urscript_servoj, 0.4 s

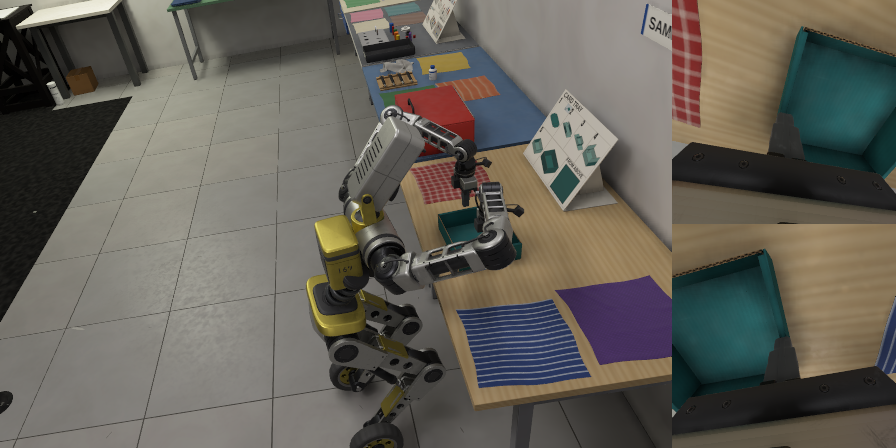R joints 121 33 -107 107 -65 83 75, 395 -103 878, 1 1 -100, -10 -100 -1, 0. L joints 132 30 -121 102 -56 78 54, 415 123 896, 0 0 -100, -9 -100 0, 0. Torso joints 228. Base. Camera -216 -1299 2006, 9 80 -59, 96 -22 -15
servoj([2.1128, 0.5707, -1.8730, 1.8751, -1.1400, 1.4414, 1.3052]) # right
rq_move(255) # right
servoj([2.3072, 0.5240, -2.1056, 1.7855, -0.9760, 1.3591, 0.9349]) # left
rq_move(255) # left
set_torso([0.228])
set_base([0.000, 0.000, 0.0000])

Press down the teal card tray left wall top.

servoj([2.0925, 0.5680, -1.8904, 1.8804, -1.1576, 1.4231, 1.3074]) # right
servoj([2.3027, 0.5170, -2.1033, 1.7695, -0.9727, 1.3650, 0.9278]) # left
set_torso([0.227])
